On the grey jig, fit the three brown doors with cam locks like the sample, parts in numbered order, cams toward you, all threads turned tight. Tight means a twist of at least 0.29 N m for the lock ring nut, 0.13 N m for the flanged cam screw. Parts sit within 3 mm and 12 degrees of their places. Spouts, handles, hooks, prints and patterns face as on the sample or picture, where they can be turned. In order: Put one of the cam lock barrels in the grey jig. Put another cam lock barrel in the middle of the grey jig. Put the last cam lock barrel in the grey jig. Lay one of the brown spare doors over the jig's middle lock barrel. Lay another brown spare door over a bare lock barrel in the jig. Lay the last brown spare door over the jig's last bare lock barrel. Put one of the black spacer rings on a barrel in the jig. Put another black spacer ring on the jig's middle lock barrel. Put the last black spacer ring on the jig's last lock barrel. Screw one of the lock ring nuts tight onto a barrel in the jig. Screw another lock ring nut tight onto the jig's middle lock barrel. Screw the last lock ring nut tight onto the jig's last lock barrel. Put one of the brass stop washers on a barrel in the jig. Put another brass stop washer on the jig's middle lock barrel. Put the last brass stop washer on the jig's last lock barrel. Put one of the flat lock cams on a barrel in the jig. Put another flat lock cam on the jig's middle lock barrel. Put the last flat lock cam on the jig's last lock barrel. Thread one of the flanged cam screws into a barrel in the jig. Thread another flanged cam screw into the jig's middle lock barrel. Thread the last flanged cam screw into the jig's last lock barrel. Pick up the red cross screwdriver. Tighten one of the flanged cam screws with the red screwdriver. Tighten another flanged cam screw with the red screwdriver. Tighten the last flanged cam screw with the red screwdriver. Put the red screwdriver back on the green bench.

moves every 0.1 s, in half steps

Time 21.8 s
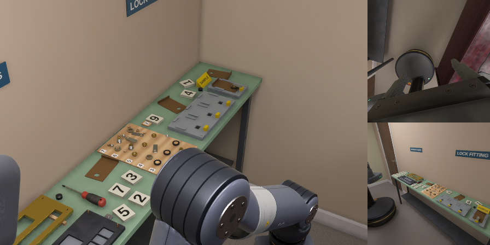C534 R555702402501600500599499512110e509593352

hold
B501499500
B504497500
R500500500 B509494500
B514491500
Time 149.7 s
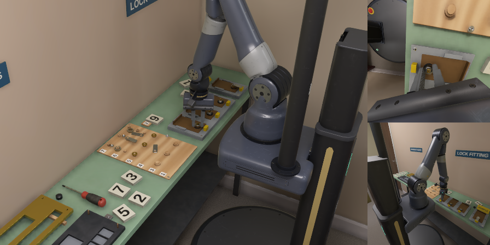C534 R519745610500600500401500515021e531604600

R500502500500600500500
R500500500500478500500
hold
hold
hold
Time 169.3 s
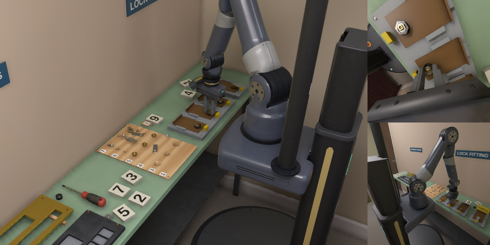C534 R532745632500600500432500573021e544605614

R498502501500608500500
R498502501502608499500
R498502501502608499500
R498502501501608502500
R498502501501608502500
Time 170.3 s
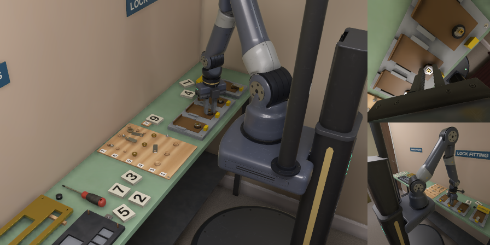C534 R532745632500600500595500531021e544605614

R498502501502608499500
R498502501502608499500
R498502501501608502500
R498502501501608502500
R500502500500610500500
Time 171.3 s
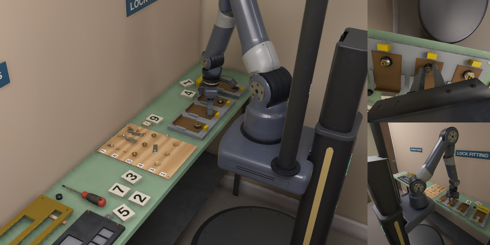C534 R532745632500600500487500401021e544605614

R500502500500606500500
R500502500500572500500
R500502500500530500500
hold
hold
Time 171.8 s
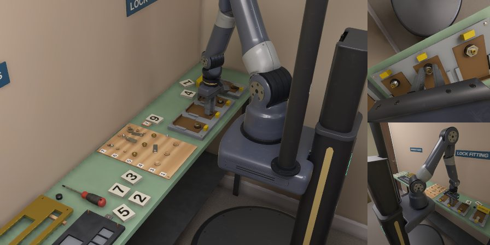C534 R532745632500600500438500421021e544605614

R500500500
hold
hold
hold
R500500500500500500511
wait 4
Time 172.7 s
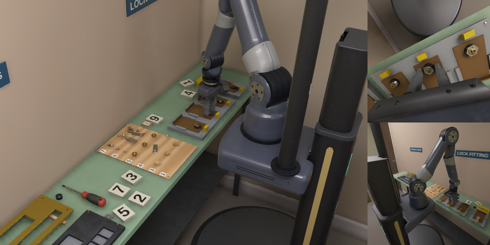C534 R532745632500600500438500421032e544605614

R502498499500468500500
R502498499501422502500
R500500500500392503500
R500500500498384501500
R500500500500384500500
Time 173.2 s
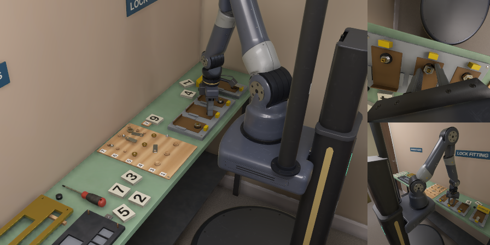C534 R532745632500600500515500401032e544605614

R502500499501384502500
R502500499498382501500
R500498500498384501500
R500498500500384500500
R502500499501384502500
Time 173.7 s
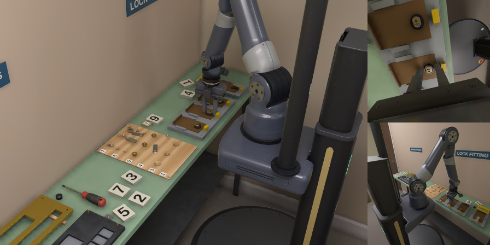C534 R532745632500600500595500468032e544605614

R500500500498384501500
R501500502498386501500
R500500500500384500500
R502500499500384500500
R502498499498384501500
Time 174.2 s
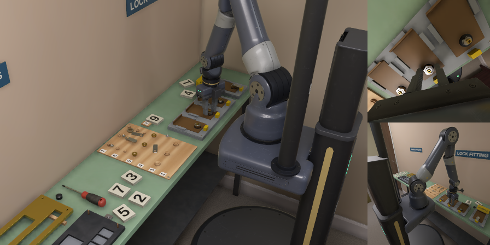C534 R532745632500600500572500569032e544605614

R500498500500382503500
R500500500501384502500
R502500499500384500500
R502500499500382500500
R500500500498384501500
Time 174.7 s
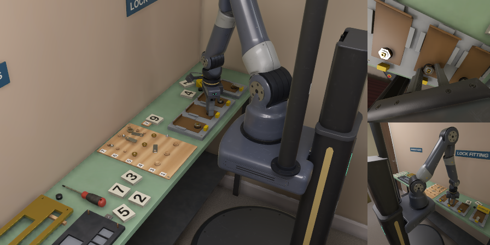C534 R532745632500600500472500596032e544605614

R500500500498384501500
R500498500501384502500
R502498499501384502500
R500500500500384500500
R501500502500414500500
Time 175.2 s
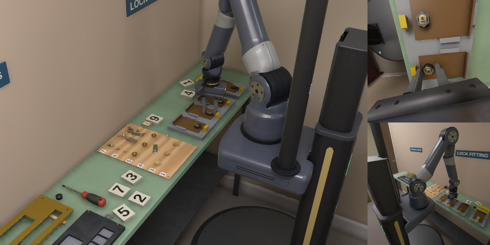C534 R532745632500600500403500522032e544605614

R500500500500460500500
R502500499
hold
hold
hold
R500500500500500500468
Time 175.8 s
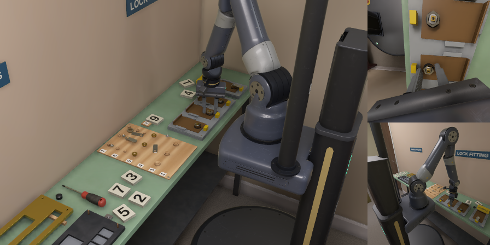C534 R532745632500600500401500513032e544605614

hold
hold
hold
R500498500500510500500
R500500500500550500500
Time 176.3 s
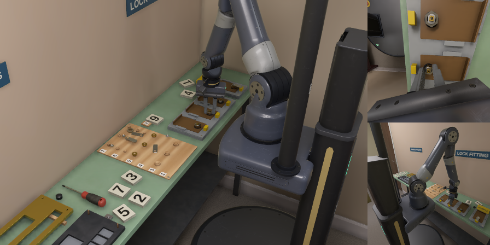C534 R532745632500600500402500520021e544605614

R500500500500588500500
R500500500500606500500
R500500500500608500500
R500500500502606499500
R500500500502608499500
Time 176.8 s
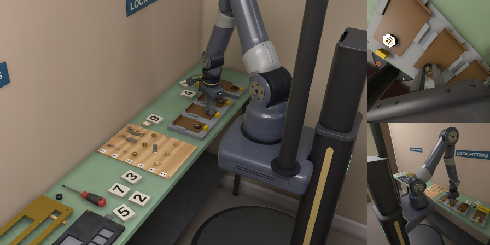C534 R532745632500600500462500592021e544605614

R500500500500606500500
R500500500500608500500
R500500500502608499500
R500500500502608499500
R500500500500606500500
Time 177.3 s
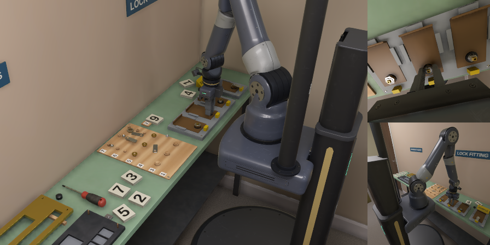C534 R532745632500600500557500582021e544605614

R500500500500610500500
R500500500500608500500
R500500500502608499500
R501500502502606499500
R500500500500606500500
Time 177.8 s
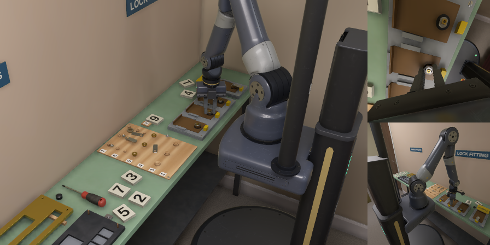C534 R532745632500600500600500495021e544605614

R500500500500608500500
R500500500500608500500
R500500500502608499500
R500500500502608499500
R500500500500608500500
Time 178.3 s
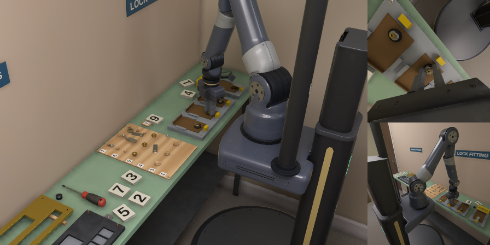C534 R532745632500600500550500413021e543605614

R500500500500610500500
R500500500500610500500
R500500500500608500500
R500500500500608500500
R500500500500598500500
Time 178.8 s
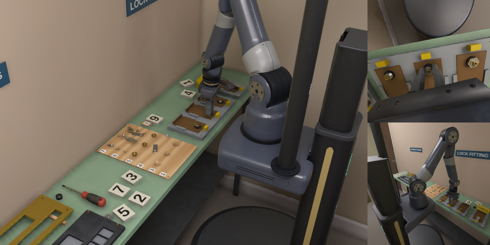C534 R532745632500600500454500411021e544605614

R500500500500558500500
R500500500500522500500
hold
hold
R500500500500500500511
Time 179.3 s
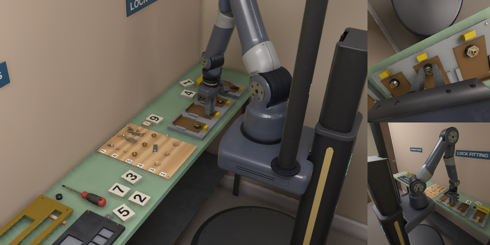C534 R532745632500600500439500421022e544605614

hold
hold
R502500499
R502500499500488500500
R502498499498448501500
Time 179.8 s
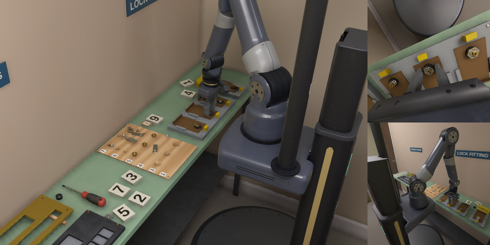C534 R532746632500600500446500416032e543605614

R500496500498408501500
R500498500501394502500
R500500500501388502500
R502500499500390500500
R502498499500390500500
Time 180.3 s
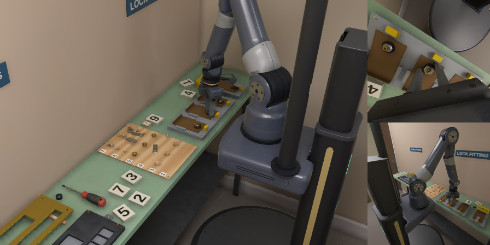C534 R532745632500600500541500409032e544605614

R500498500498386501500
R500500500498386501500
R500500500500388500500
R502500499500398500500
R502500499500440500500
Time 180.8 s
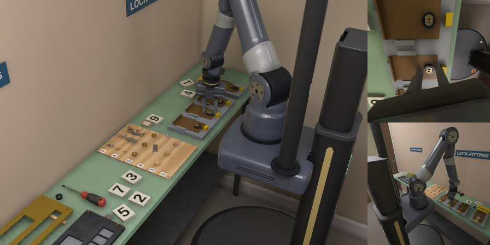C534 R532745632500600500599500484032e544605614

R502500499500480500500
R500500500
hold
R500500500500502500468
hold
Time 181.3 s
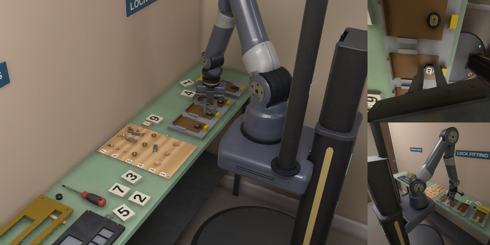C534 R532746632500600500599500487023e543605614

hold
hold
R500498500500508500500
R500500500500538500500
R501500502500570500500
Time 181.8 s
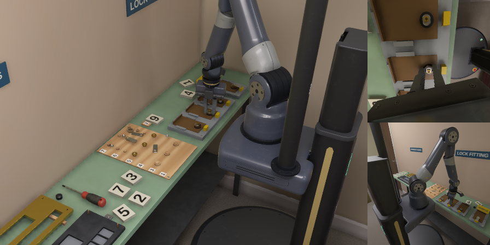C534 R532746632500600500595500468021e543605614

R501500502500584500500
R500500500500578500500
R500500500500548500500
hold
hold
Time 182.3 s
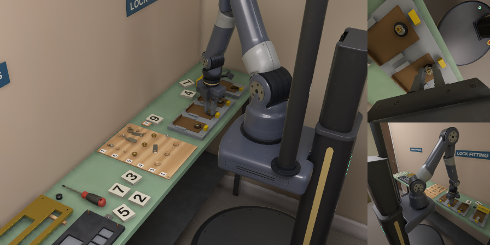C534 R532746632500600500572500430021e544605614

R500500500500506500500
R500500500500536500500
R500500500500562500500
R500500500500546500500
R500500500500518500500
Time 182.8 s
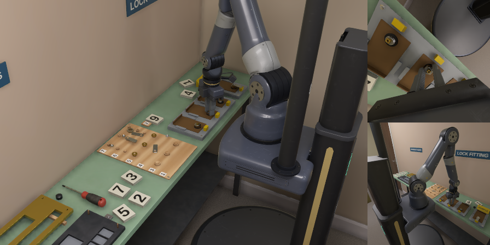C534 R532746632500600500547500412021e544605614

hold
hold
R501500502500516500500
R501500502500528500500
R501500502502522499500
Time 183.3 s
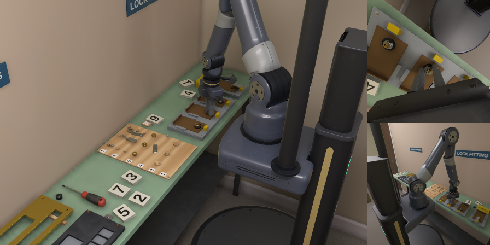C534 R532746632499600500537500407021e544605614

hold
hold
hold
R501500502500502500511
hold
hold
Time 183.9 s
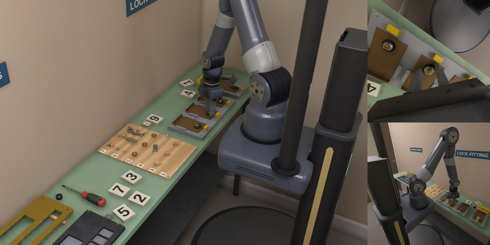C534 R532746633499600500535500406032e544605614

hold
hold
hold
R500486500
R496472498
R483468493500490500500
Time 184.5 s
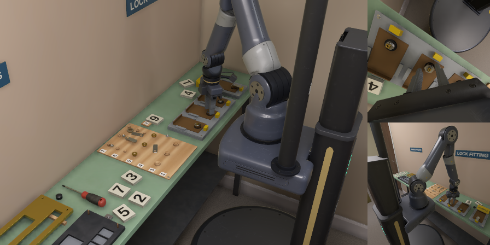C534 R531743632500600500535500406032e545603612

R463474487500476500500
R440484479503462500500
R424492473503452500500
R408496468503442500500
R400500464501436502500
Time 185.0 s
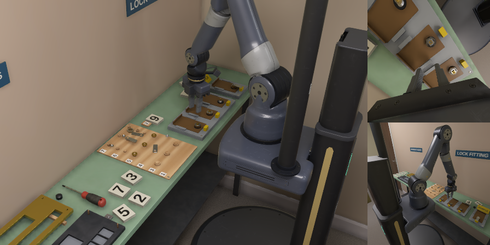C534 R514739626500600502567502426032e537602603

R396500462501434502500
R395500464504434502500
R395500464504432502500
R394500463503432500500
R395498464503434500500
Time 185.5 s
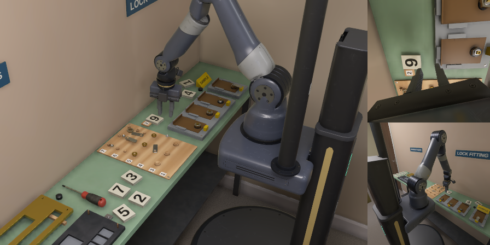C534 R485739616498600504598503480032e523607594

R397498466504434499500
R404502466504434499500
R408506468504434499500
R425510475504444499500
R442516480503454500500
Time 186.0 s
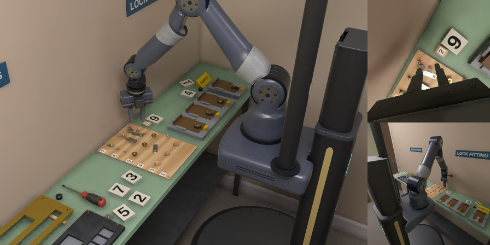C534 R460740607496600507592501539032e511615587

R466522487500468500500
R484522494500480500500
R496514498501490502500
hold
R503498500
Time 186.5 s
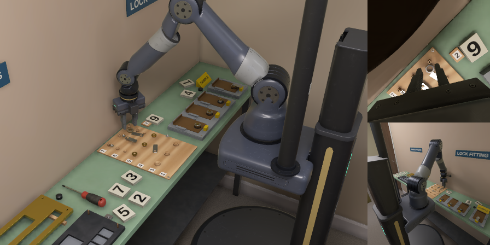C534 R455745605495600507584500555032e507619587

hold
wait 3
R504498502
hold
hold
hold
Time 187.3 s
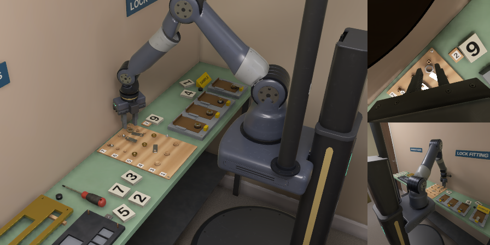C534 R455744606495600507584500554032e507619587

R502510499
R502520499
R501520502
R501516502
hold
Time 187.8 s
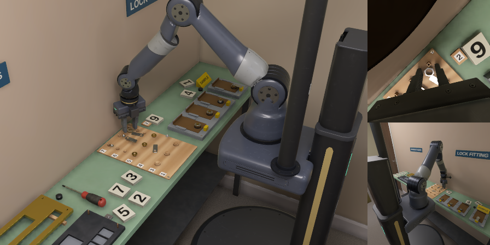C534 R455749606495600507584500554032e505622587

hold
R502498499500500500468
hold
hold
hold
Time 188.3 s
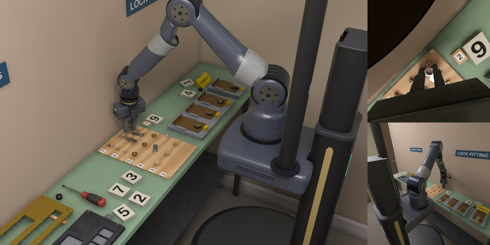C534 R455749605495600507584500554021e505622587

hold
hold
R501484502
R504470502500498500500
R515460507499488498500
R529458513499474498500
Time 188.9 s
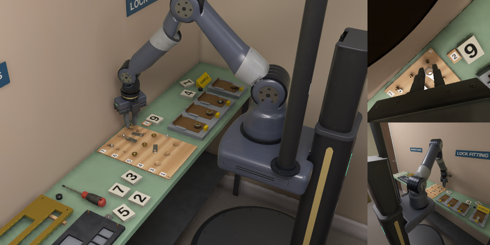C534 R457743606495600507580500560021e508618587

R550466525500460497500
R567476535499448496500
R583486544496438495500
R592494549496432495500
R595498550498428497500
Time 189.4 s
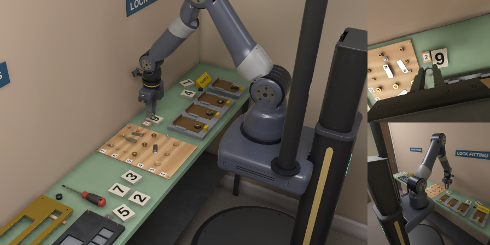C534 R477738617496600503538499593021e519610594

R595500550499428498500
R597500549499428498500
R595498550499428498500
R594498548499428498500
R594498548499428498500
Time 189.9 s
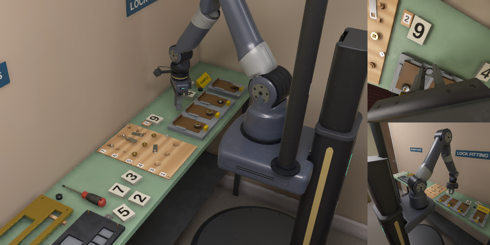C534 R503738631497600499471500596021e532605604

R595500550497428500500
R592500549497428500500
R596498551497426500500
R595498550497428502500
R590500546497428502500
